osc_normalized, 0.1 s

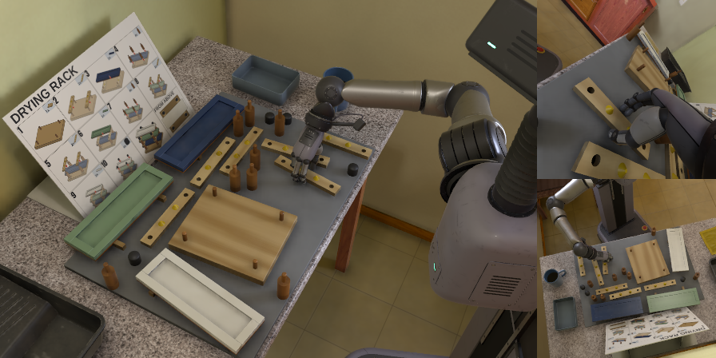R 354 -349 27, 0 0 -100, 48 88 0, 36, tips 13 15 104, 20 64 105, 5 64 105, -9 34 56. Base. Camera 345 574 1055, 7 -65 -75, -99 -12 1

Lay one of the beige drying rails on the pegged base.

[0.000, 0.000, 0.000, 0.000, 0.000, 0.000, 0.28, 0.000, 0.028, -0.001, -0.001, -0.027, -0.001, 0.000, -0.032, 0.001, 0.000, 0.000, 0.000, 0.000, 0.000, 0.000]
